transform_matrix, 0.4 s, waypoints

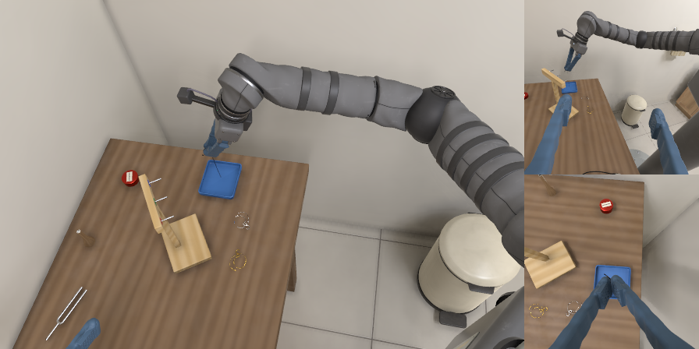R 694 -135 149, 33 26 -91, 74 -66 9, 0. L 380 220 347, 18 -90 -39, -98 -20 1, 124. Camera 154 116 957, 43 -30 -85, -68 -73 -9
right matrix: 0.580 0.742 0.335 0.694 0.702 -0.664 0.257 -0.135 0.414 0.085 -0.906 0.149; gripper: 0.000
left matrix: 0.083 -0.981 0.177 0.380 -0.382 -0.196 -0.903 0.220 0.921 0.007 -0.391 0.347; gripper: 0.124

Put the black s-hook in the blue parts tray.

right matrix: 0.692 0.642 0.330 0.695 0.582 -0.767 0.271 -0.138 0.427 0.005 -0.904 0.057
left matrix: 0.083 -0.981 0.177 0.380 -0.382 -0.195 -0.903 0.220 0.920 0.008 -0.391 0.347
